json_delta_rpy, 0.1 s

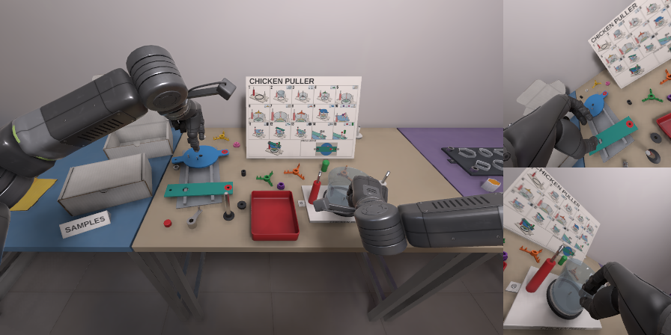R 490 -235 95, 43 -13 -89, 86 -26 45, 0, tips 15 39 123, 22 50 125, 5 52 125, -10 43 56, -22 42 51. L 517 180 246, 5 1 -100, -98 -17 -5, 29, tips 15 -25 124, 24 -69 125, 6 -69 125, -10 -40 66, -21 -40 60. Base. Camera 86 7 548, 75 6 -66, 8 -100 0

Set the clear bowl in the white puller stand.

{"right": {"position": {"x": -0.3, "y": 0.6, "z": -0.8}}, "left": {"grip": 0.31}}
